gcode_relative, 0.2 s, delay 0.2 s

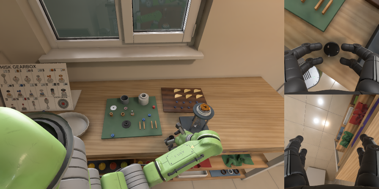R 473 -426 185, 0 0 -100, 64 77 0, 126, tips 18 -74 147, 18 74 147, -18 74 147, -18 -74 147. L 478 50 22, 26 50 -83, 89 -46 0, 38, tips 18 26 130, 18 -27 130, -18 -27 130, -18 27 130. Base. Head 28 46. Camera 104 36 713, 61 33 -72, 47 -88 0

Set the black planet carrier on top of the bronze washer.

T2 G91 G1 X1.1 Y2.2 Z-3.7 A0.0 B0.0 C0.0 S37.1
T2 M100 (thumb) -1.0 0.0 1.0
T2 M100 (index) 0.0 -2.7 0.9
T2 M100 (middle) 0.0 -1.9 0.9
T2 M100 (ring) 0.0 2.4 0.9
